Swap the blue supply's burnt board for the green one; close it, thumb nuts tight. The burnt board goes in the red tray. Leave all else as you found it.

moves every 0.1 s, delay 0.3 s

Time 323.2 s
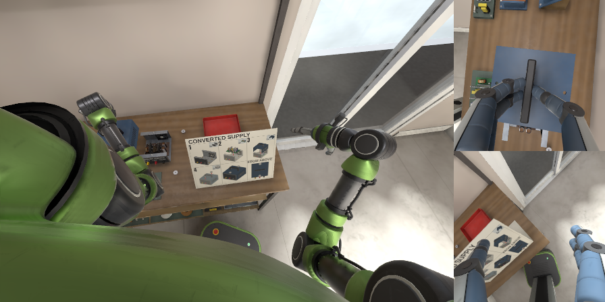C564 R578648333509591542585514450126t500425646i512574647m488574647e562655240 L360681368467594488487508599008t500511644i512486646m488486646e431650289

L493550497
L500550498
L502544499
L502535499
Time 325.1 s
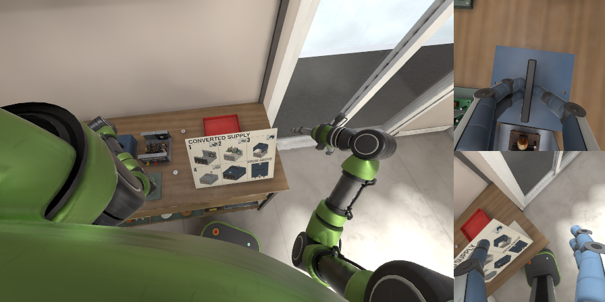C564 R578648333509591542585514450126t500425646i512574647m488574647e562655240 L348712367466593488487508599013t500514645i512484647m488484646e425648291

L502473498500501500500t500527500i500473500m500473500
L505463499500504500500t500528500i500472500m500472500
L515468500500513499500t500529500i500471500m500471500
L526481500501523497500t500525500i500476500m500473499
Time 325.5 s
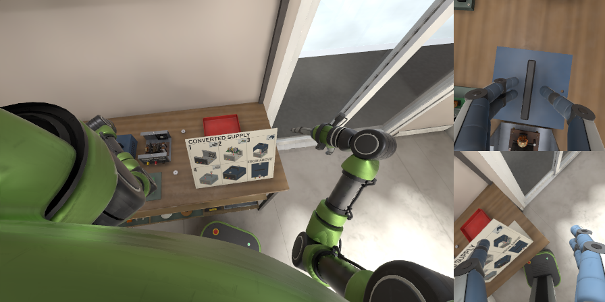C564 R578648333509591542585514450126t500425646i512574647m488574647e562655240 L348709367466593488487508599050t500534646i512467647m488467647e426648290

L534494500501530496500t500519499i500481499m500482499
L537500501502533496500i500490499
L538503502502535496500
L538504502502535496500t500501500
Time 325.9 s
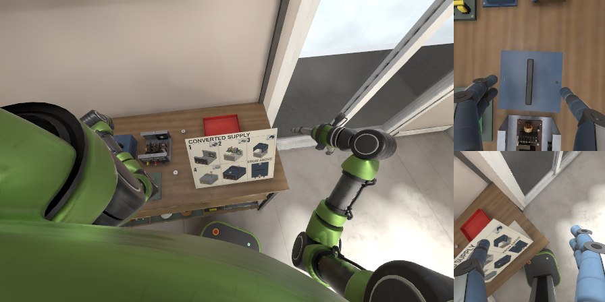C564 R578648333509591541585514450126t500425646i512574647m488574647e562655240 L353700367466594494503507600117t500567646i512434647m488432647e429650287

L538504502501535495500
L538504502501535495500
L538505502501535495500
L538505502502534495500
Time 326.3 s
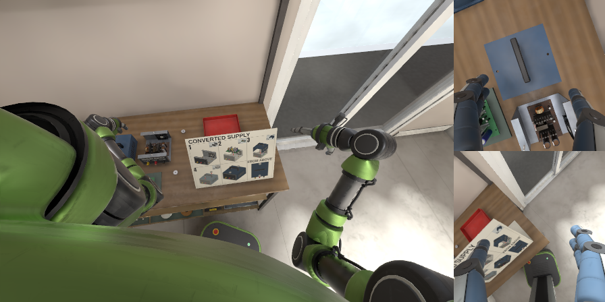C564 R578648333509591542585514450126t500425646i512574647m488574647e562655240 L365701368471595508541505591126t500574645i512427647m488427646e432652283

L538505502502534495500
L538505502502534495500
L538504502501535495500
L537504502501534496500
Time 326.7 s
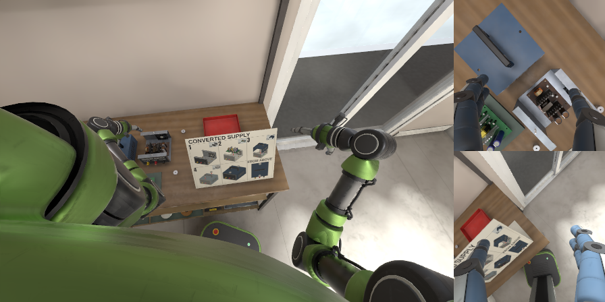C564 R578648333509591542585514450126t500425646i512574647m488574647e562655240 L378703370481596519573501568126t500574645i512427647m488427646e433652282

L534504502501531496500
L529503502501527496500
L522502501501521497500
L516501500500515498500
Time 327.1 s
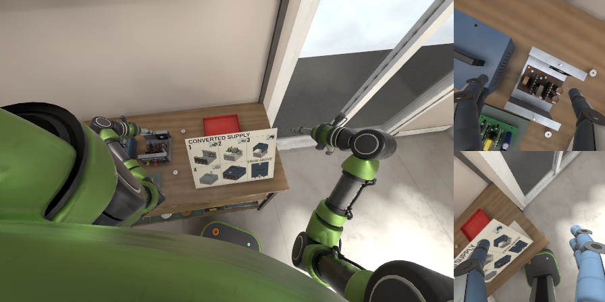C564 R578648333509591542585514450126t500425646i512574647m488574647e562655240 L391705371494597525594497535126t500574645i512427647m488427646e432652284

L510502499
L505501499500504499500
hold
hold
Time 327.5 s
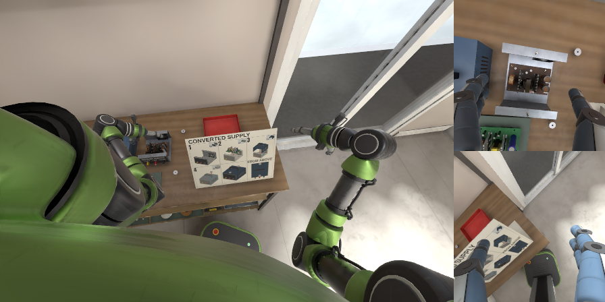C564 R578648333509591542585514450126t500425646i512574647m488574647e562655240 L397706371502596526599494513126t500574645i512427647m488427646e432651286

hold
L501511498
L501523498
L502537498
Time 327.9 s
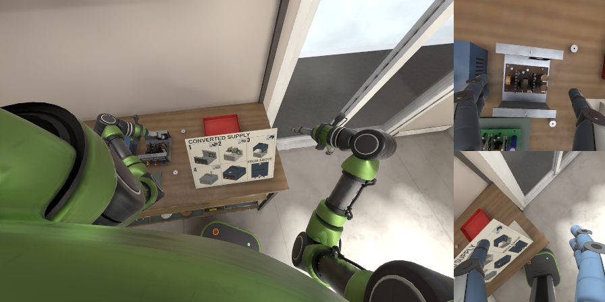C564 R578648333509591542585514450126t500425646i512574647m488574647e562655240 L399706371504596526599493510126t500574645i512427647m488427646e431651286

L501544499500501500500
L501543499
L501537499
L501528498
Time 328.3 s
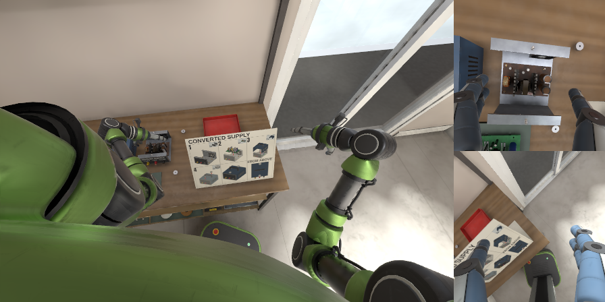C564 R578648333509591542585514450126t500425646i512574647m488574647e562655240 L399716371504596526599493510126t500574645i512427647m488427646e431650287

L501520498
L501511498
hold
hold
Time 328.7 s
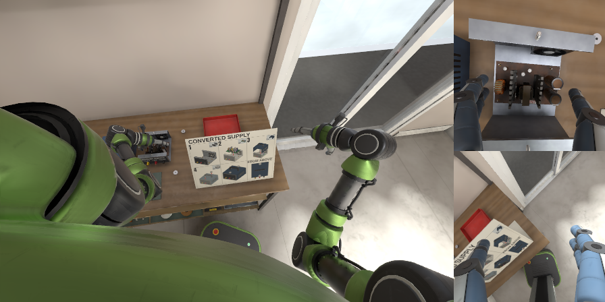C564 R578648333509591542585514450126t500425646i512574647m488574647e562655240 L399727371505596526599493509126t500574645i512427647m488427646e429649289

hold
L500499499
hold
L500500499t500494500i500505500m500506500
L500500499501499500500
L500500499t500495500i500505500m500505500
L500500498t500495500i500504500m500505500
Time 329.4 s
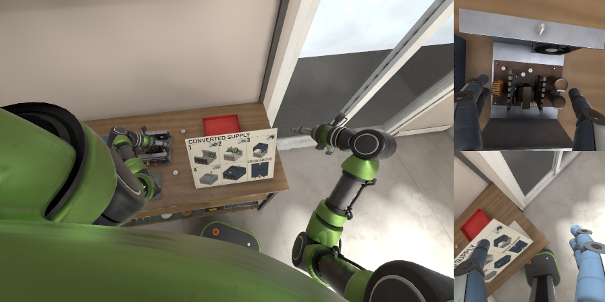C564 R578648333509591542585514450126t500425646i512574647m488574647e562655240 L399729371504596526599493509126t500573645i512428647m488428647e429649290

L500501498t500495500i500505500m500505500
Lt500495500m500505500
L500501499t500495500i500504500m500499500
L501501499t500497501i500502501m500503501
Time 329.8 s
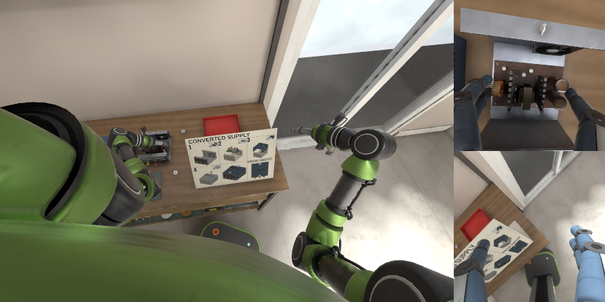C564 R578648333509591542585514450126t500425646i512574647m488574647e562655240 L399729371504596527599493510113t500565646i512435647m488435646e429649289

Lt500491502i500507502m500509502
Lt500484502i500513502m500514502
Lt500482502i500515502m500515502
Lt500482502i500515502m500516502
Li500515502
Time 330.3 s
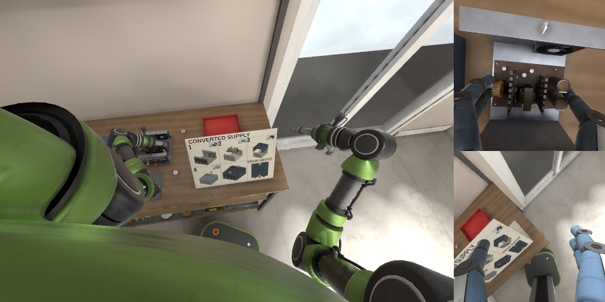C564 R578648333509591542585514450126t500425646i512574647m488574647e562655240 L399730371504596527599493510107t500561646i512438647m488437647e429649290

Lm500516502
hold
L500495498
L500489498
L500475499
L500462499
L501449499
L502443499
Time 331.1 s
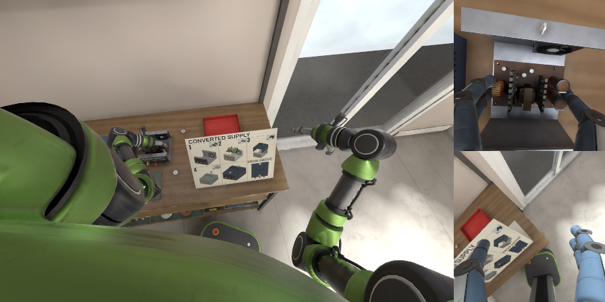C564 R578648333509591541585514450126t500425646i512574647m488574647e562655240 L399727371504596527599493510106t500560646i512438647m488437647e430650289

L507441501
L515446504
L531463511500501500500
L546482517
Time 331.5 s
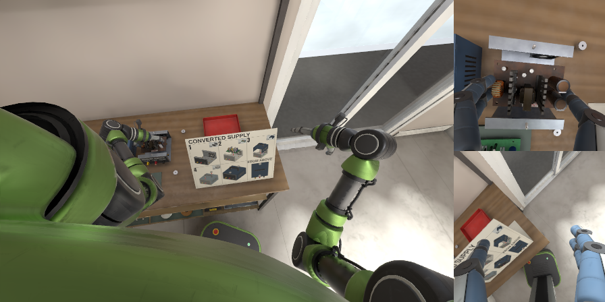C564 R578647333509591542585514450126t500425646i512574647m488574647e562655240 L399710371504596527599493510106t500560646i512438647m488437647e432651286

L558497521500502500500
L562505523
L563508523
L563509523501502499500
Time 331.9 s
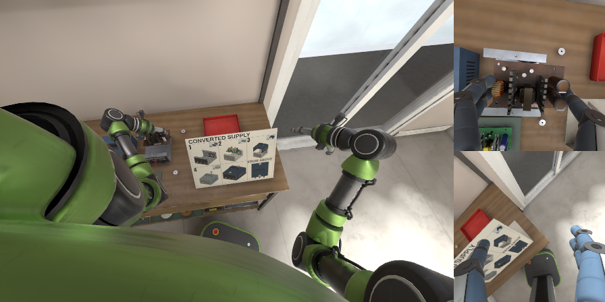C564 R578648333509591541585514450126t500425646i512574647m488574647e562655240 L409702375504596527599493509106t500560646i512438647m488437647e435652286

L563510523
L563510523
L563510524500502500500
L563509524
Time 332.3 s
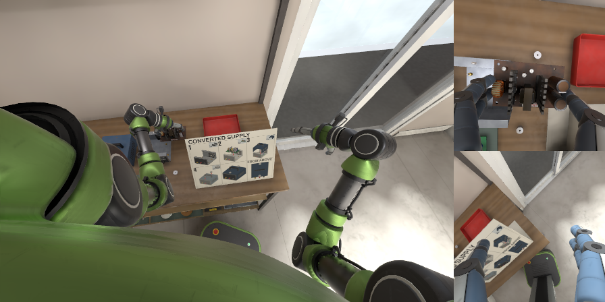C564 R578648333509591541585514450126t500425646i512574647m488574647e562655240 L429705383504596526600493507106t500560646i512438647m488437647e440652286

L563509524
L563509524501501499500
L563509524501502499500
L562509524
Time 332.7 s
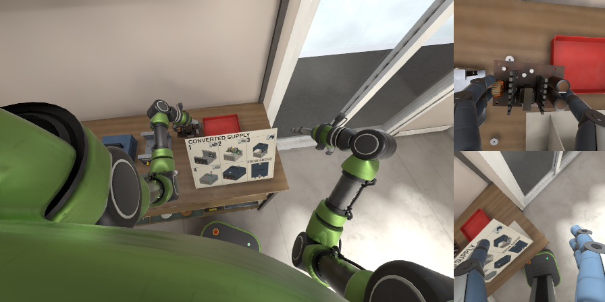C564 R578648333509591541585514450126t500425646i512574647m488574647e562655240 L453709392504597526600494506106t500560646i512438647m488437647e446651291

L562509523
L561509523501502500500
L556508521
L548506518
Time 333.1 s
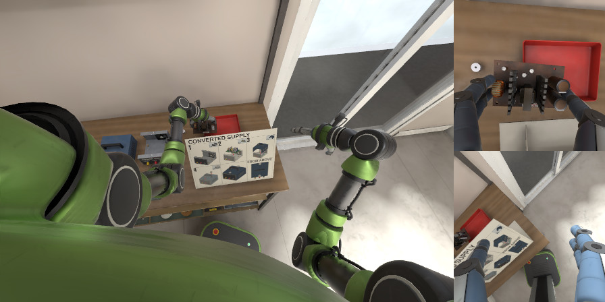C564 R578648333509591541585514450126t500425646i512574647m488574647e562655240 L473713400505596526600493504106t500560646i512438647m488437647e451648299

L536504513
L525502509
L514500504
L506499501500501499500
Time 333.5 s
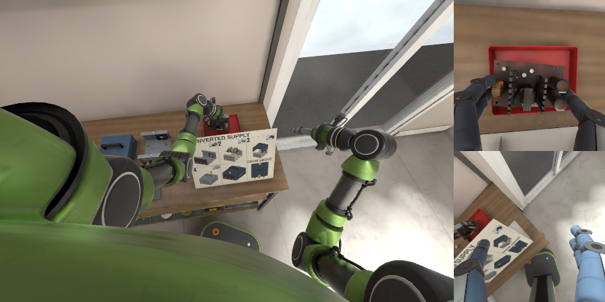C564 R578648333509591541585514450126t500425646i512574647m488574647e561655239 L490716407505596526600494503106t500560646i512438647m488437647e457644308

hold
hold
hold
hold
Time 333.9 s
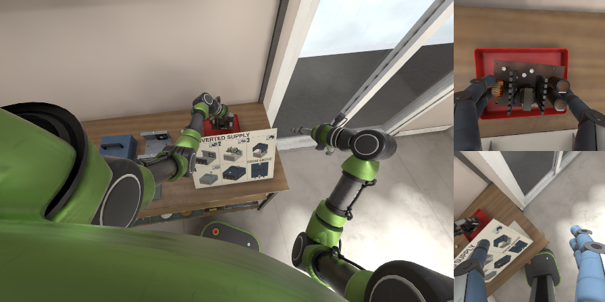C564 R578648333509591542585514450126t500425646i512574647m488574647e561655239 L493717408506596526600493502106t500560646i512438647m488437647e459642310

hold
L500497499
L499497500
hold
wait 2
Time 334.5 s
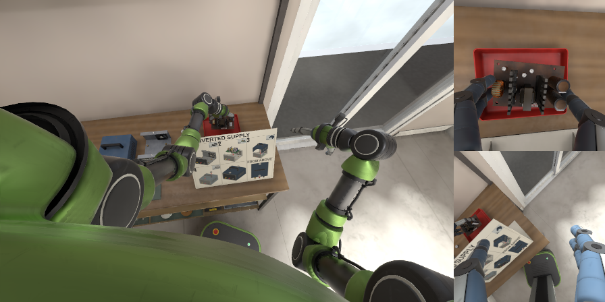C564 R578648333509591542585514450126t500425646i512574647m488574647e561655239 L493717408506596526600493502106t500560646i512438647m488437647e459642310

L497505502500494500500
L494513505500490500500
L494526506500490500500
L495533504500493500500
L497533501
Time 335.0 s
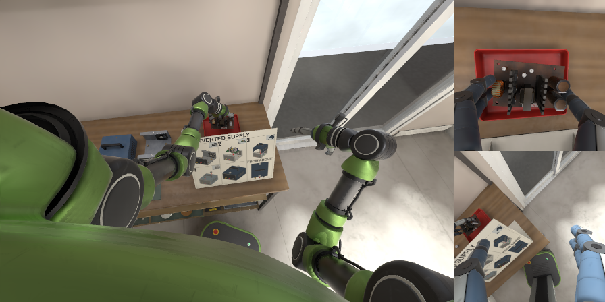C564 R578648333509591542585514450126t500425646i512574647m488574647e561655239 L493718409505596526600493505106t500560646i512438647m488437647e459641311

L498526499
L499518498
L500513498
L500507498
